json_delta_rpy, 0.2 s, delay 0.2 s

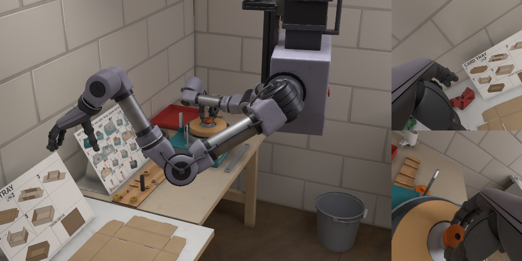R 442 -611 172, 2 0 -100, -58 -81 -1, 35, tips 13 21 124, 22 69 125, 5 72 125, -12 43 55, -28 40 51. L 593 425 527, 0 0 -100, -100 0 0, 96, tips 15 12 123, 26 -105 124, 5 -106 125, -16 -106 122, -40 -102 103. Base. Camera -54 1637 1202, 22 -88 -43, -97 -23 -1

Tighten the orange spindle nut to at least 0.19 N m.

{"right": {"position": {"x": -0.5, "y": 0.4, "z": -0.2}, "rotation": {"roll": -0.2, "pitch": 0.1, "yaw": -1.6}, "grip": 0.20, "middle": {"middle_x": 0.0, "middle_y": -1.1, "middle_z": -0.6}}}
